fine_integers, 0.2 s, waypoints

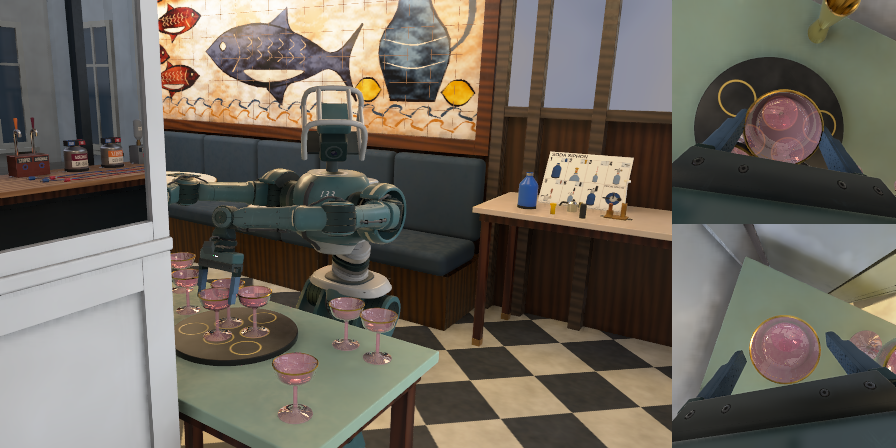R 645 -339 965, 16 -19 -97, -76 -65 0, 110. L 528 25 972, 24 4 -97, 19 -98 1, 92. Base. Camera 1434 1163 1512, -75 -61 -23, -63 77 2
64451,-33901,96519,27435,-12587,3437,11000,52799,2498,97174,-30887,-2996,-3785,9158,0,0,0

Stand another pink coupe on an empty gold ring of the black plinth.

64451,-33901,95119,27434,-12589,3435,11000,52662,2526,96374,-30884,-2997,-3770,8574,-11,-20,-1
